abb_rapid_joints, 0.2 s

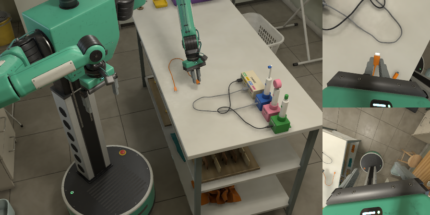R joints 112 49 -89 119 -68 99 -108, 462 -197 483, 0 0 -100, 0 -100 0, 110. L joints 73 97 -124 123 49 -33 26, 319 484 69, 27 -9 -96, -32 -95 0, 17. Torso joints 825. Base. Camera 1314 -726 1345, -53 50 -68, 72 69 -6
T_ROB_R: MoveAbsJ [112.1,49.0,-88.6,119.0,-68.4,98.5,-108.1], vmax, fine, tool0;
T_ROB_R: g_MoveTo 110.0;
T_ROB_L: MoveAbsJ [73.3,97.3,-123.7,122.7,49.0,-32.6,25.7], vmax, fine, tool0;
T_ROB_L: g_MoveTo 16.7;
Set_torso [825.4];
Set_base [0.0,0.0,0.0];

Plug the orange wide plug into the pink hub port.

T_ROB_R: MoveAbsJ [112.1,49.0,-88.5,119.1,-68.4,98.5,-108.1], vmax, fine, tool0;
T_ROB_L: MoveAbsJ [74.8,94.4,-122.8,120.7,47.8,-35.4,37.6], vmax, fine, tool0;
T_ROB_L: g_MoveTo 0.1;
Set_base [0.1,0.1,0.0];
